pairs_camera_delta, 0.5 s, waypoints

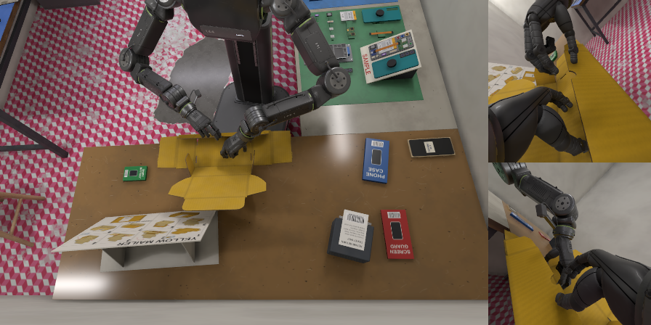R -110 -103 1160, 48 66 57, 52 31 -80, 35, tips 14 18 104, 20 65 105, 5 66 105, -8 34 56, -18 33 51. L -33 -39 1184, 13 50 86, 96 -27 1, 59, tips 13 -4 105, 20 -76 106, 6 -76 105, -8 -34 55, -18 -33 50. Base. Camera 1089, -11 -37 -92

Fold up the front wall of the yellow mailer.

R: position x=-1 y=-29 z=+2 rotation rx=+1.5 ry=-0.7 rz=+2.3 grip=+1 thumb thumb_x=-3 thumb_y=+0 thumb_z=+0 index index_x=+0 index_y=+0 index_z=+0 little little_x=-1 little_y=+0 little_z=+0 | L: position x=+2 y=+3 z=+8 rotation rx=+0.2 ry=-0.1 rz=+0.2 grip=+1 thumb thumb_x=+3 thumb_y=+1 thumb_z=-1 index index_x=+2 index_y=-1 index_z=+0 middle middle_x=+0 middle_y=+0 middle_z=+0 ring ring_x=+0 ring_y=+0 ring_z=+0 little little_x=+0 little_y=+0 little_z=+0 | base forward=+0 left=+0 turn_left=+0.0
